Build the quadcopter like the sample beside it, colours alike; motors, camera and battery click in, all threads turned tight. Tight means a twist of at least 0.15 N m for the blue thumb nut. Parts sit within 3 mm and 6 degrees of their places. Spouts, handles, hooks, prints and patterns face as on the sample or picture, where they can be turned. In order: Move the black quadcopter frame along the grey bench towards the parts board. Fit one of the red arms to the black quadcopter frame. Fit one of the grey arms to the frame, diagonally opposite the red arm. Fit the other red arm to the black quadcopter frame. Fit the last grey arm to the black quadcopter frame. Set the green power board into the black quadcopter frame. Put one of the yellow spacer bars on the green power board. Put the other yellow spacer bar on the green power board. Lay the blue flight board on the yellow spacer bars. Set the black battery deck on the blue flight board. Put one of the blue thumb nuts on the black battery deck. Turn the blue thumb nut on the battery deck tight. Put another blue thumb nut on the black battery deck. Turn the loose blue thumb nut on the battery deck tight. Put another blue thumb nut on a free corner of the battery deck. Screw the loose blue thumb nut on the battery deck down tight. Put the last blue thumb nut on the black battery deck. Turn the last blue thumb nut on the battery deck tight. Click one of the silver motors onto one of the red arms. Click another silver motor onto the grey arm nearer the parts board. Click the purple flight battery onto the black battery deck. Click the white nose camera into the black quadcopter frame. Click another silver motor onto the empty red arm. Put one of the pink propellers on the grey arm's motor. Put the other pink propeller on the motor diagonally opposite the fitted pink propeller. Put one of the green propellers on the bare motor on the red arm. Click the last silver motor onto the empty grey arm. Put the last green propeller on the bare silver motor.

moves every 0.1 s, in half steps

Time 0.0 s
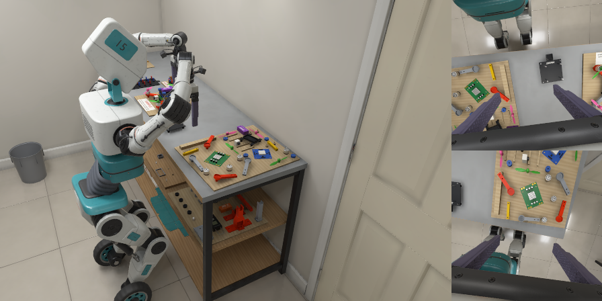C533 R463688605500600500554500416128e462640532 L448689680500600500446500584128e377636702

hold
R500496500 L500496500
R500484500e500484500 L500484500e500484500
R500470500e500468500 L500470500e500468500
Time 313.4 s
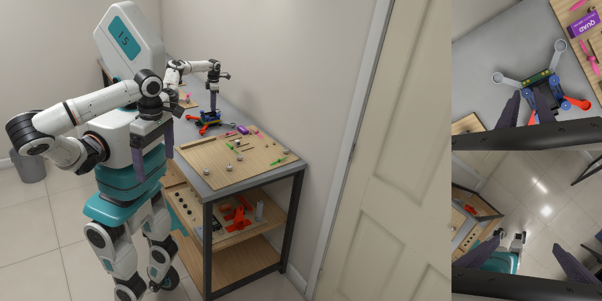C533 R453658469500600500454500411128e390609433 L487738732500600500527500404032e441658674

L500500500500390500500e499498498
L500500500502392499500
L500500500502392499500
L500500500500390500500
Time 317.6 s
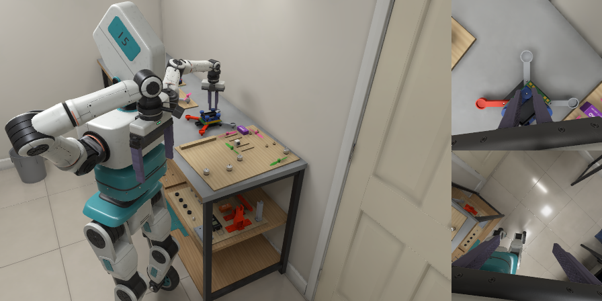C533 R453658469500600500454500411128e390610433 L487738732500600500597500474024e442657674

L500510500500610500500e496510501
L500510500500612500500e496510501
L500510500500612500500e496510501
L500510500500612500500e497514502
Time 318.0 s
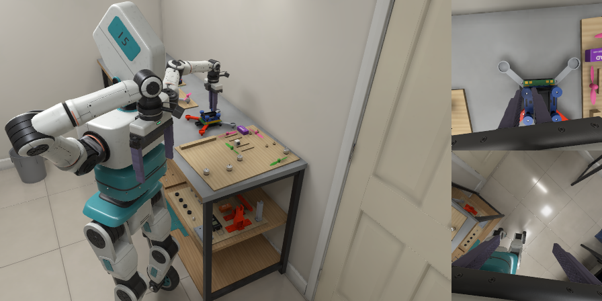C533 R453658469500600500454500411128e390610433 L487738732500600500556500417024e441659674

L500510500500612500500
L500510500500608500500
L500510500500594500500
L500510500500576500500
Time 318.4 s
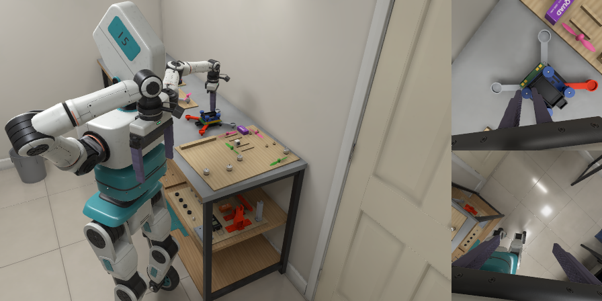C533 R453658469500600500454500411128e390610433 L487738732500600500476500403024e441660674

L500510500500560500500
L500510500500548500500
L500510500501538502500
L500510500501532502500
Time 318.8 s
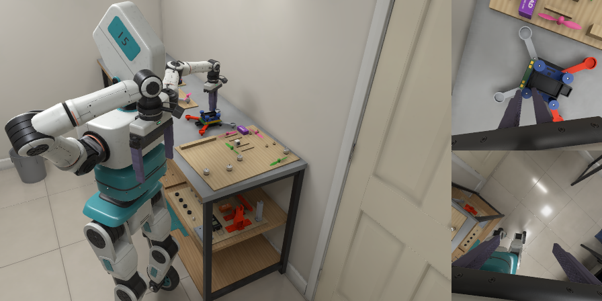C533 R453658469500600500454500411128e390610433 L487738732500600501448501415024e440660674

L500510500498520501500
L502510499498510501500
hold
hold
L500506500
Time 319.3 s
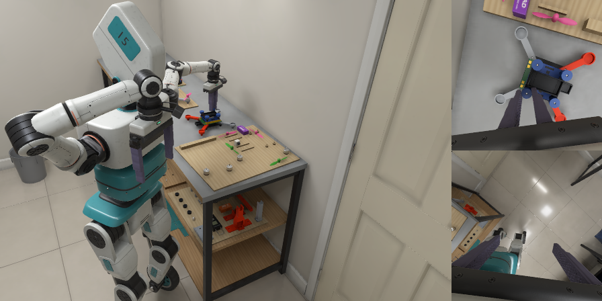C533 R453658469500600500454500411128e390610433 L487738732500600500443501418024e440660674

L502502499500502500500
L502500499
hold
hold
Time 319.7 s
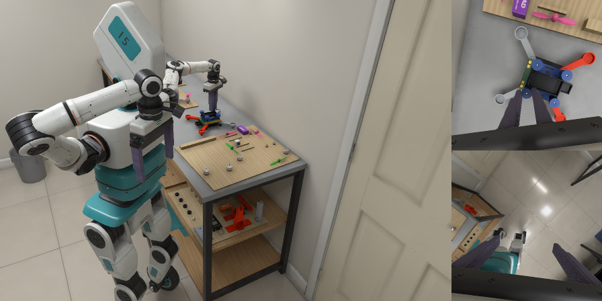C533 R453658469500600500454500411128e390610433 L487738732500600500443501418024e440660674

L500500500498500501514
hold
L500500500500500500500
hold
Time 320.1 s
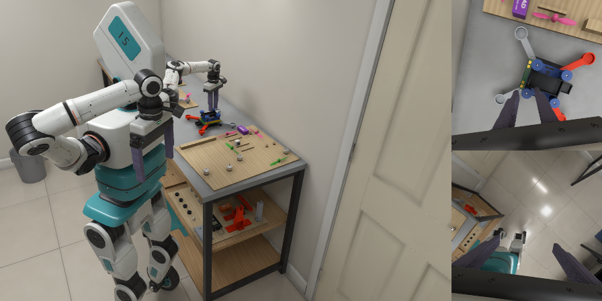C533 R453658469500600500454500411128e390610433 L488738732500600500443501418037e440660674

hold
hold
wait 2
L499490498
L503480493
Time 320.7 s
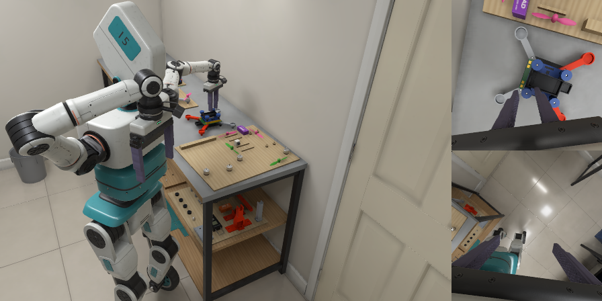C533 R453658469500600500454500411128e390610433 L487738732500600500443500418038e440659674

L510474472e480488499
L517474447e467486498
L525486424
L533500407
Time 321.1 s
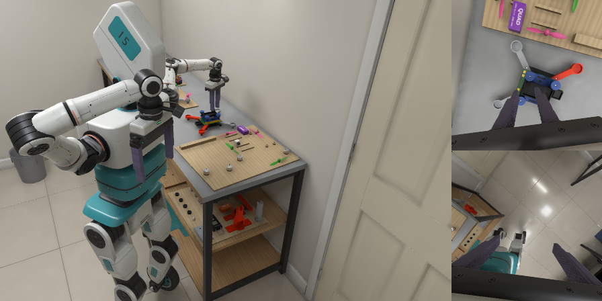C533 R453658469500600500454500411128e390610433 L491733721500600501443501418038e434656673

L536508400
L536510397
L536510397497498499500e492498498
L535508396
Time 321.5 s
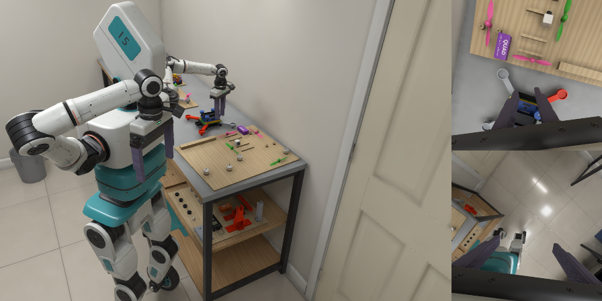C533 R453658469500600500454500411128e390609433 L498734702500600501443501418038e430653672

L536508397
L534510398
L536510397e527502503
L536508397e532506504
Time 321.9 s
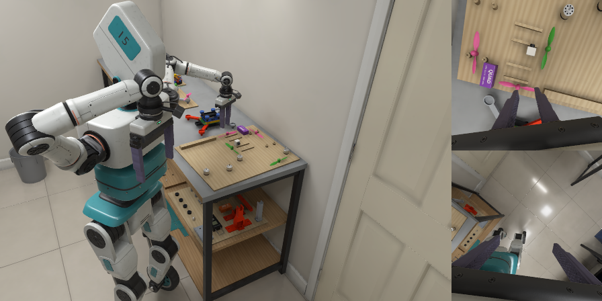C533 R453658469500600500454500411128e390610433 L506736677500600500444500417038e433652673

L534508398e539506504
L534508398e547508504
L536508400500498500500
L536508400
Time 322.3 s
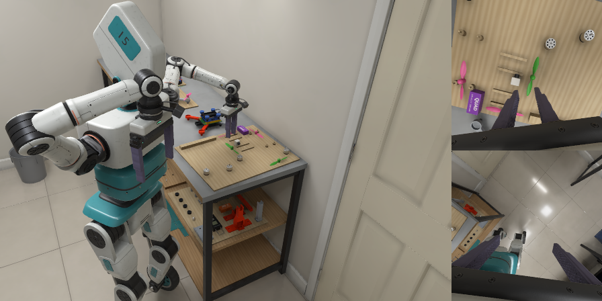C533 R453658469500600500454500411128e390609433 L513738657500600500444500417038e444654673

L536510400
L534510401
L530506414
L523506428
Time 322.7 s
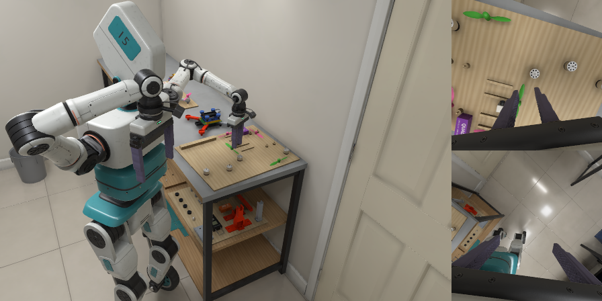C533 R453658469500600500454500411128e390610433 L521740633500600501444501417038e459656672

L519504446
L513502462
L507502478
L505502489
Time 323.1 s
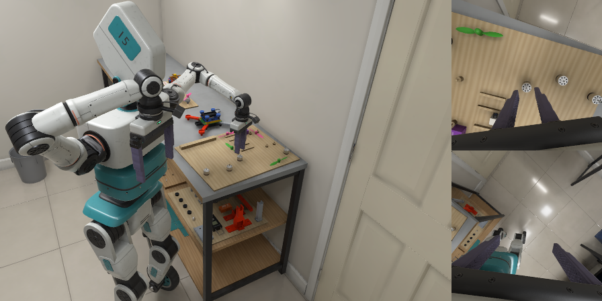C533 R453658469500600500454500411128e390610433 L524741624500600501444500417038e467659670

L502500496
hold
L500500500
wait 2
L501508502
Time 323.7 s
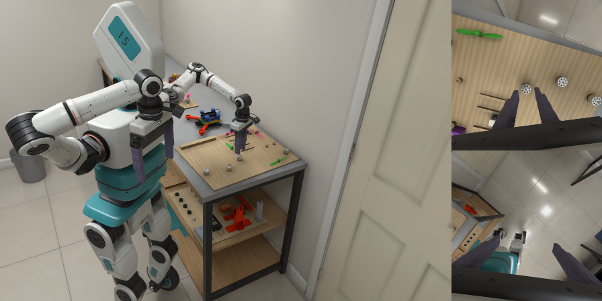C533 R453658469500600500454500411128e390610433 L525741624500600500444500417038e467659670

L501518502
L501530502
L501538502
L500534500
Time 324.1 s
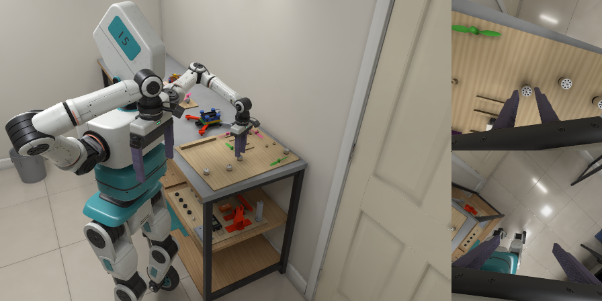C533 R453658469500600500454500411128e390610433 L525747624500600500444500417038e469659670

L500526500
L500516500
L500508500
hold
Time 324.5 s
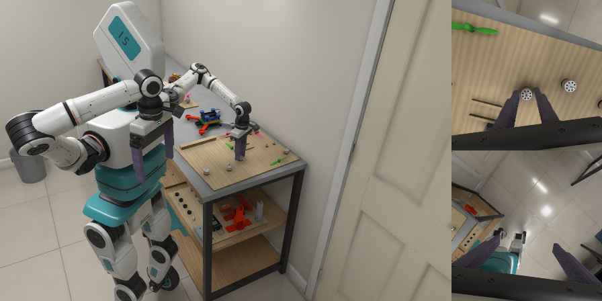C533 R453658469500600500454500411128e390610433 L525751624500600500444500417038e470659669

hold
L500500500
hold
L500500500500498500462
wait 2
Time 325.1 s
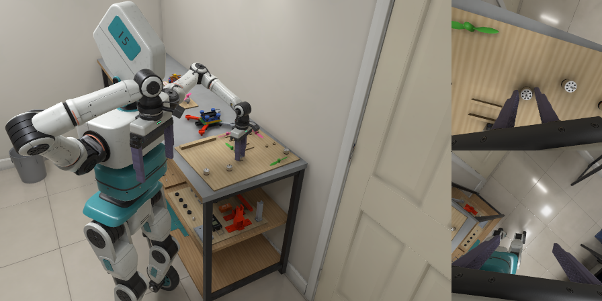C533 R453658469500600500454500411128e390610433 L525751624500600500445500416035e470659669

hold
hold
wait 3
L498490501
L496480505
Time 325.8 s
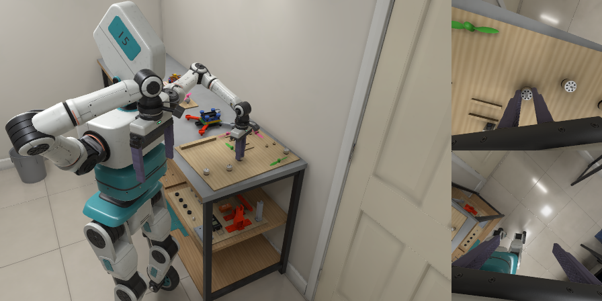C533 R453658469500600500454500411128e390610433 L525751624500600500445500416026e469659669

L483474521500498500500e466496511
L467472537500496500500
L449480557498494501500
L437490570498492501500
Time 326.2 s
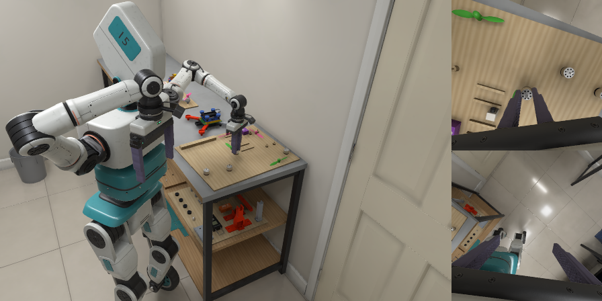C533 R453658469500600500454500411128e390610433 L520745630500600500447500415026e458656672

L431496577500490500500e401470508
L431496577500490500500e405476500
L433496575501490502500e409478495
L431496577501490502500e412480488
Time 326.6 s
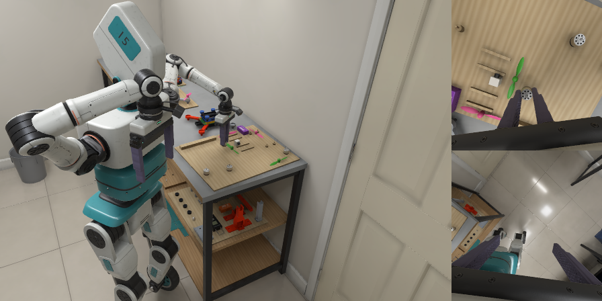C533 R453658469500600500454500411128e390610433 L503744649500600500454500411026e437650673

L431496577501490502500e411480484
L432494578500490500500e422484479
L432494578500490500500e422486476
L435496574501490502500e435490477
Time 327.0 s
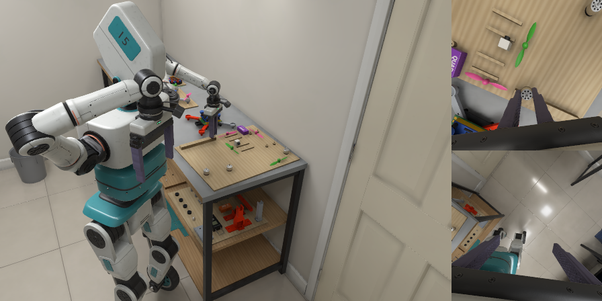C533 R453658469500600500454500411128e390610433 L490743664500600500460500408026e418647668

L446498562501492502500e456484479
L455498548501494502500e488448479
L462498543501496502500e527402476
L462496543500496500500e551388472
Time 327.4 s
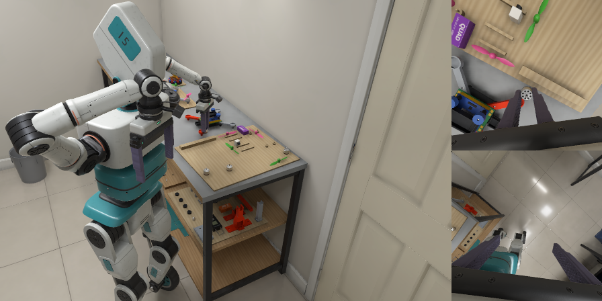C533 R453658469500600500454500411128e390610433 L477742677500600500465500406026e415635663

L461496546502494499500e549410473
L465496541502494499500e535446481
L474498530500496500500e522472490
L485498520e513486494
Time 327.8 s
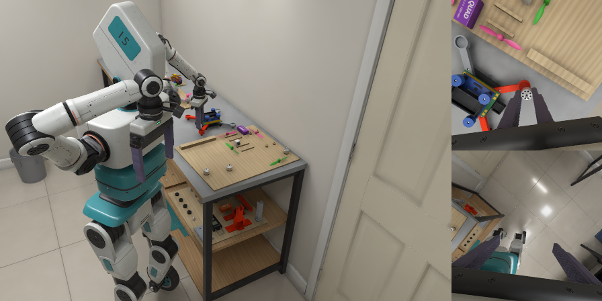C533 R453658469500600500454500411128e390610433 L470742686500600500469500405026e423622659

L491500511501498502500e508494497
L495500506e502498499
Le500498500
hold
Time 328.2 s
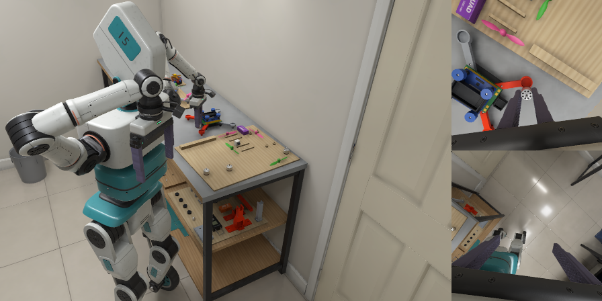C533 R453658469500600500454500411128e390610433 L469742688500600501470500405026e424621659

hold
L502500499
L511502495
L519506492
L520510491
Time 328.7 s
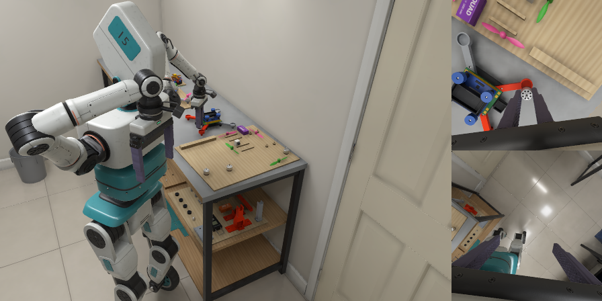C533 R453658469500600500454500411128e390610433 L471742687499600500470500405026e426621659

L517512493
L509514496
L504514499
L500514500499498498500
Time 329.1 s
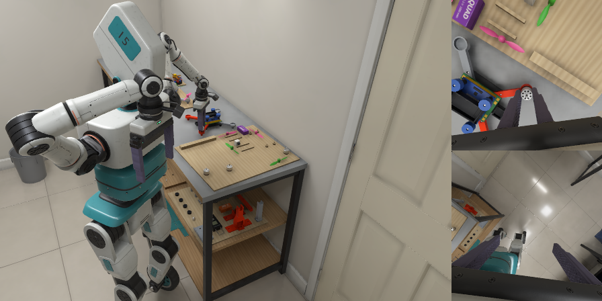C533 R453658469500600500454500411128e390610433 L473745686499600500470500405026e429622661

L500516500
L500516500
L500518500
L500522500
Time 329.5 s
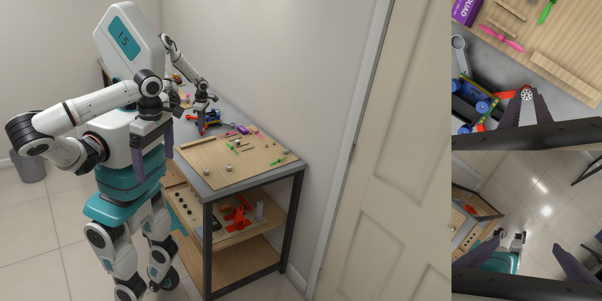C533 R453658469500600500454500411128e390610433 L473747686500600500471500404026e430624662

L500528500
L500532500
L500534500
hold
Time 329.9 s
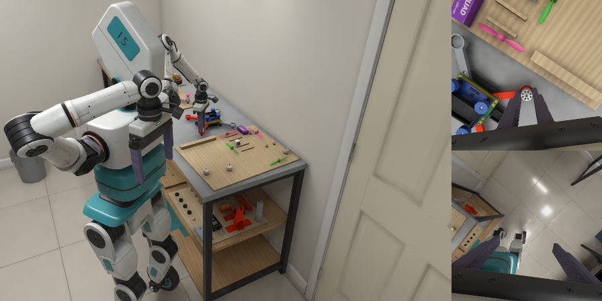C533 R453658468500600500454500411128e390610433 L473748686501600500471501404027e430625662

hold
hold
L500522500
L500514500
L500508500
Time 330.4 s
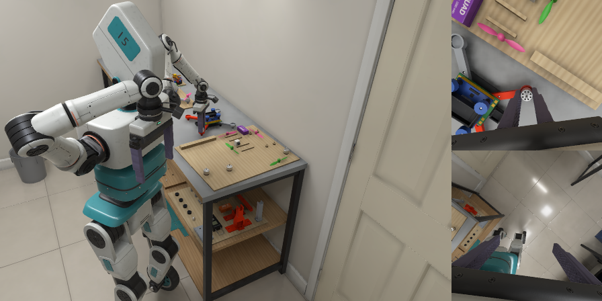C533 R453658469500600500454500411128e390610433 L473749686500600500471500404026e430624662

L500502500
L500498500
L500496500
hold
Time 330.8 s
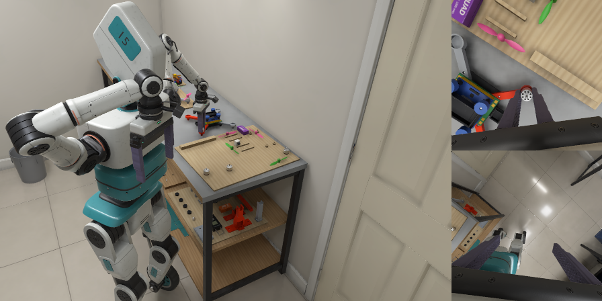C533 R453658469500600500454500411128e390610433 L473748686500600500471500404026e430624662

hold
hold
L500500500
L500502500
hold
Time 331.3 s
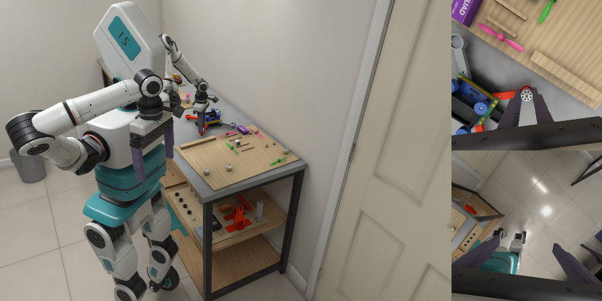C533 R453658469500600500454500411128e390610433 L473749686500600500471500404026e430624662

hold
L500500500501500502512
hold
hold
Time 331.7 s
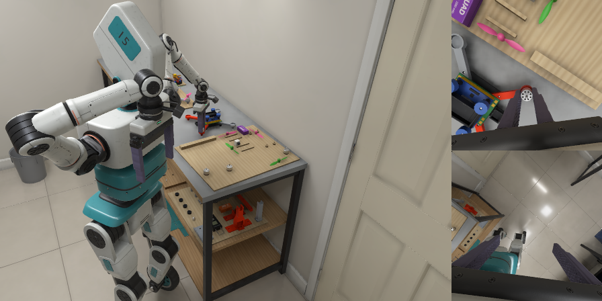C533 R453658469500600500454500411128e390610433 L473749686500600500471500404026e431624662

hold
hold
hold
hold
hold
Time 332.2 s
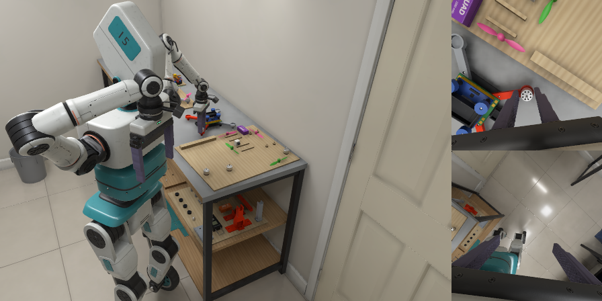C533 R453658469500600500454500411128e390610433 L473748686500600501471500404038e431624662

L499490498
L501476497
L503456493
L507444483
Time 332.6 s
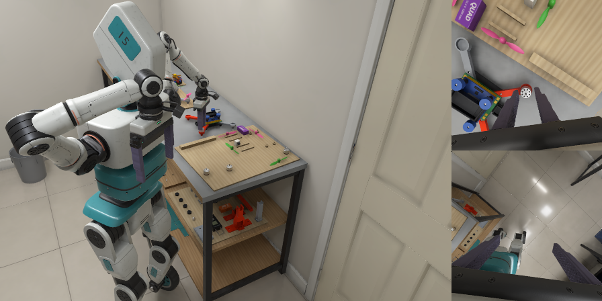C533 R453658469500600500454500411128e390610433 L474742685500600501471501404038e429621660

L521456454
L534478423
L541496408
L545504406e544480489
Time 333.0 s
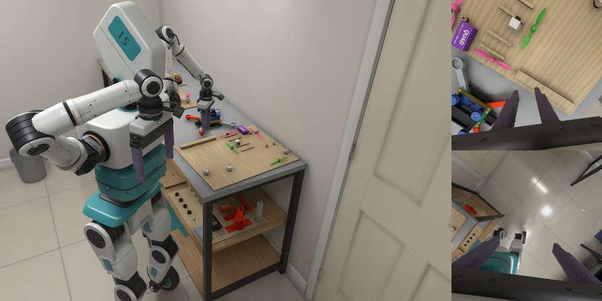C533 R453658469500600500454500411128e390610433 L481737668499600501471501404038e433613655

L543506404e548484491
L543504404e556484490
L543504404e564486487
L543506404e569490487
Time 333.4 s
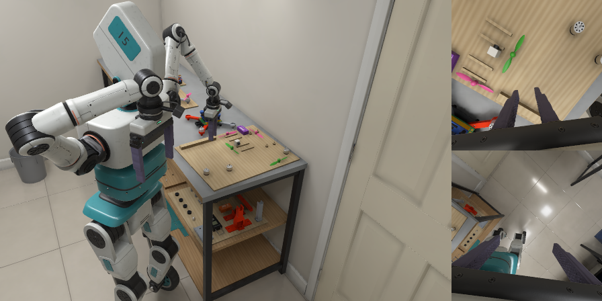C533 R453658469500600500454500411128e390610433 L491738648499600501470501404038e446609652

L543506404e567494485
L543506404e567502488
L543506404e558520506
L545504406496498498500e557530512
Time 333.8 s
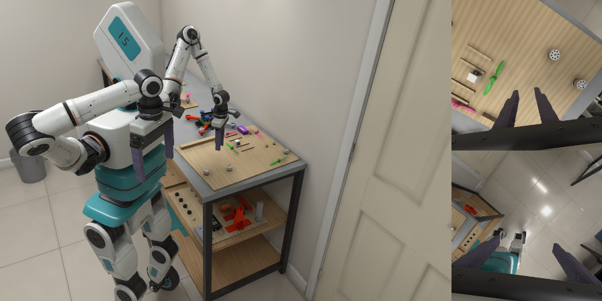C533 R453658469500600500454500411128e390610433 L500739627499600501470501404038e462611650

L544504409e563530503
L541504411
L538504421
L531504435
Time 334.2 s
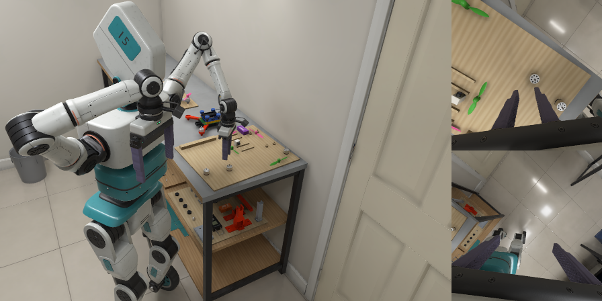C533 R453658469500600500454500411128e390610433 L509740609500600500471500404038e476617650

L521502454
L514500468
L511500480
L505502489
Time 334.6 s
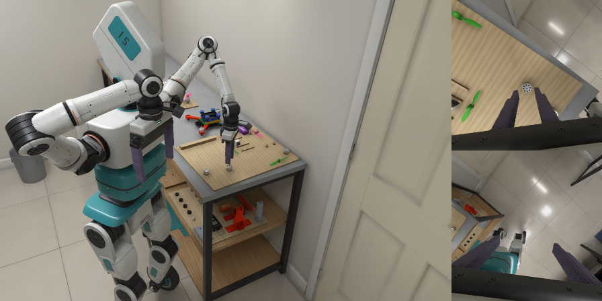C533 R453658469500600500454500411128e390610433 L511741602500600500471500404038e482621648

L502500496
hold
L500500500
hold
L500502500
L500508500
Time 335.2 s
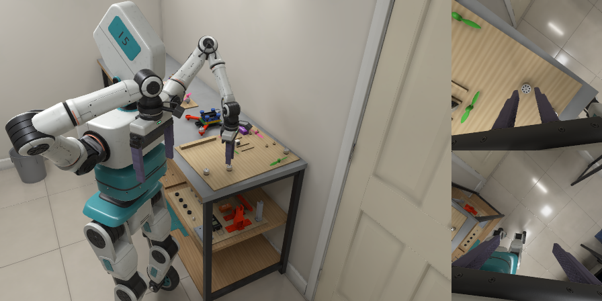C533 R453658469500600500454500411128e390610433 L512741602500600500471500404038e483621648

L500516500
L501530502
L501540502
L502536499
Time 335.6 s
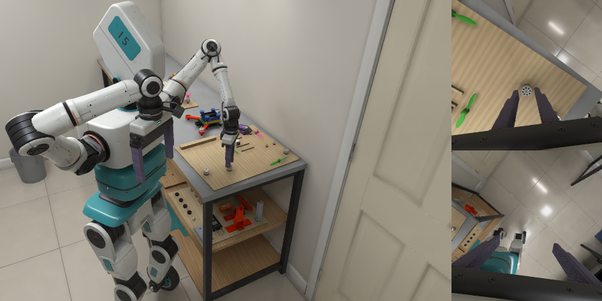C533 R453658469500600500454500411128e390610433 L512747602500600500471500404038e487625648

L500524500
L500514500
L500508500
L502504499
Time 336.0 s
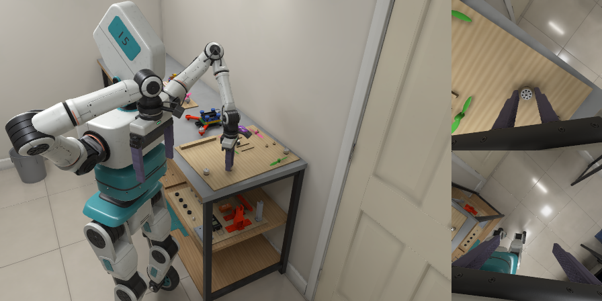C533 R453658469500600500454500411128e390610433 L512750602500600500471500404038e489628648

hold
L500500500
hold
L500500500500500500462
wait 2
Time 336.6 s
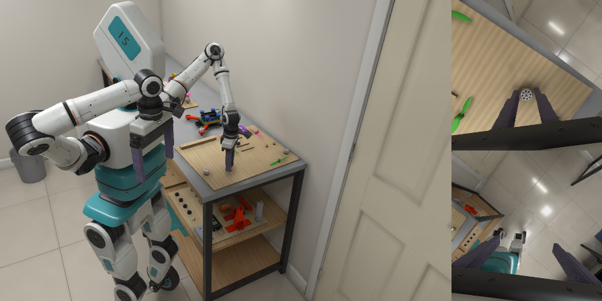C533 R453658469500600500454500411128e390610433 L512751602500600500471500404038e489628648

hold
hold
hold
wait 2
L499488503
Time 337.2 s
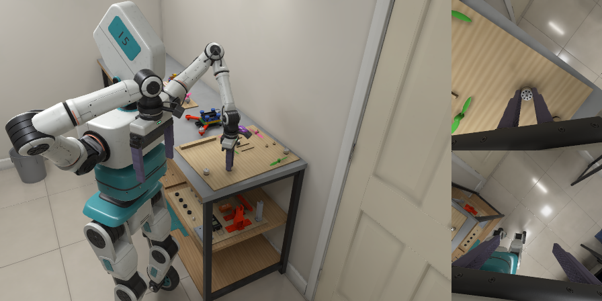C533 R453658469500600500454500411128e390610433 L512751602500600500471500404026e489628648

L498478508
L499472534500498500500
L502472562500496500500
L503478588500494500500
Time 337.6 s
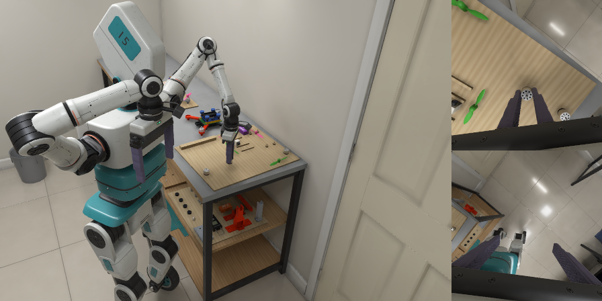C533 R453658469500600500454500411128e390610433 L512745612500600499473499404026e481622650

L500486605503494501500
L501490611503492501500
L500490612503492501500
L500490612501494502500
